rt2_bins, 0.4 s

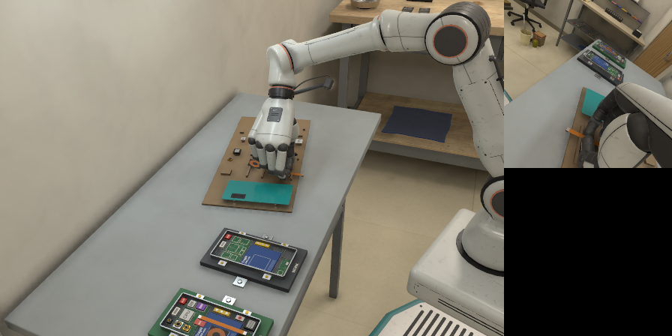R 539 181 9, -8 -3 -100, -36 93 0, 0, tips 24 56 155, 26 75 157, 9 62 99, -14 58 88, -30 57 80. Base. Camera -74 927 706, 58 -58 -57, -74 -67 -5

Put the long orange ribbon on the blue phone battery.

0 128 128 135 128 128 128 255 128 128 128 128 128 128 128 128 128 128 128 128 128 128 128 128 128 128
